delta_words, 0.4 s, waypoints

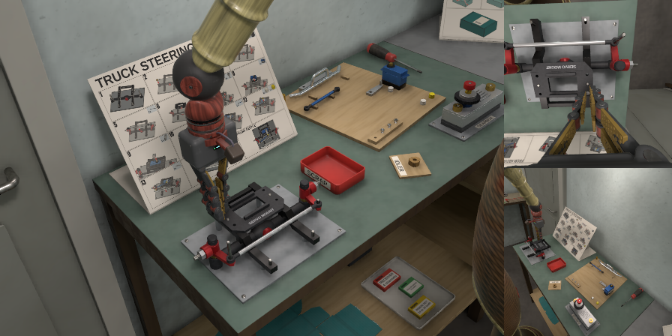R -110 665 753, 1 100 0, -77 0 -63, 7. Base. Camera 1621, -4 61 79, 100 7 0

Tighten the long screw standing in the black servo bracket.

R right 1 away 1 cw 6 close 7 B500500500
